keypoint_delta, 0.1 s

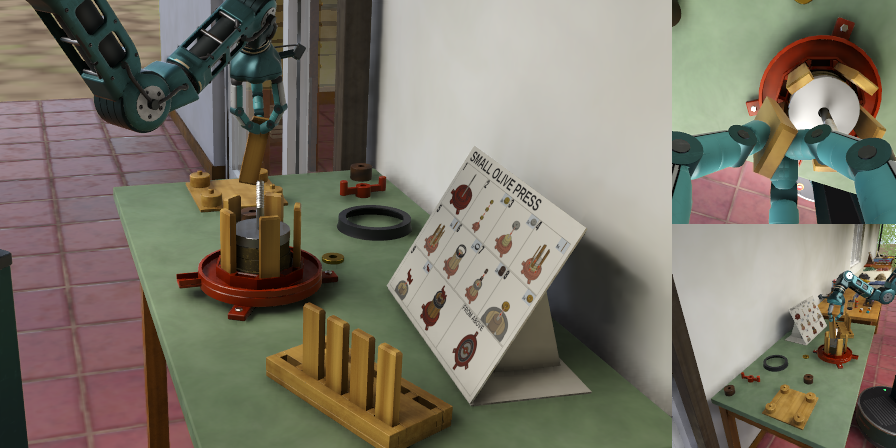R -124 438 1667, 6 99 11, 10 10 -99, 5, tips 0 -19 152, 6 4 149, -6 3 149. Base. Camera 723, 1 35 94, 100 -3 0

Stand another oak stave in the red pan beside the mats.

R478549508514498511523499492t500536474i488479486m514477484 B500500500
